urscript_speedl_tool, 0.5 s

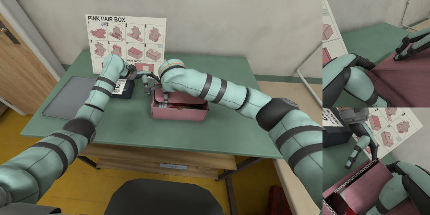R 12 435 396, -2 100 1, -5 -2 100, 81, tips 13 -11 102, 17 98 100, 2 99 102. L -31 476 461, 57 67 -48, -52 -16 -84, 81, tips 13 11 103, 17 -81 106, 4 -90 105. Base. Head 6 50. Camera 1408, -1 81 59, 100 1 0

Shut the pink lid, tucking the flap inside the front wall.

speedl(in_tool([0.001, -0.001, -0.048, 0.00, 0.00, 0.00]), a=5) # right
rq_move(96) # right
set_thumb([-0.001, 0.006, 0.001]) # right
set_index([0.000, -0.016, 0.000]) # right
set_middle([0.001, -0.018, -0.002]) # right
speedl(in_tool([0.022, 0.015, -0.082, 0.00, 0.00, 0.00]), a=5) # left
rq_move(0) # left
set_thumb([0.000, 0.000, 0.000]) # left
set_index([0.001, -0.002, -0.001]) # left
set_middle([0.000, 0.000, 0.000]) # left
set_base([0.000, 0.000, 0.000])
set_head([0.00, 0.00])
